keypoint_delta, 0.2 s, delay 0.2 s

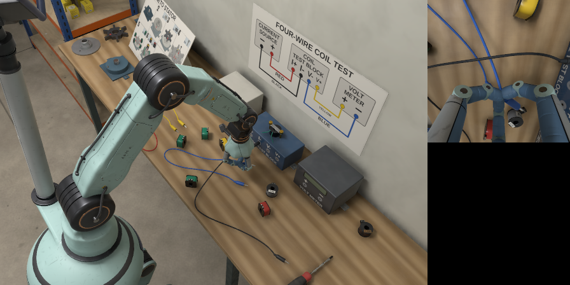R 80 1111 817, 0 100 0, 99 0 14, 0, tips 0 1 130, 8 8 131, -7 4 130. Base. Camera 1173, 0 77 64, 100 0 0

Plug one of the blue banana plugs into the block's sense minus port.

R500480500486501498513501502t500515487i479485480m520489480 B500500500
